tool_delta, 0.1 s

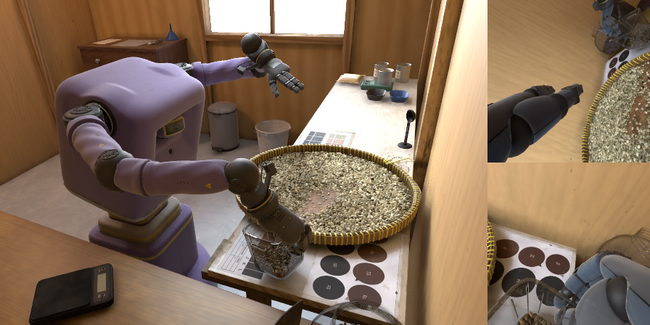R 80 530 607, 9 94 32, 77 14 -62, 0, tips 17 32 105, 26 45 105, 7 45 105. L 117 367 1112, 44 90 -6, -40 26 88, 42, tips 63 -75 73, 26 -132 82, 7 -132 82. Camera 649, -2 48 88, 100 5 0

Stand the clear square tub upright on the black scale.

R481472479499501505500t503526486i500483489m500492495 L500500499500500500499t500500500i500500500m500500500
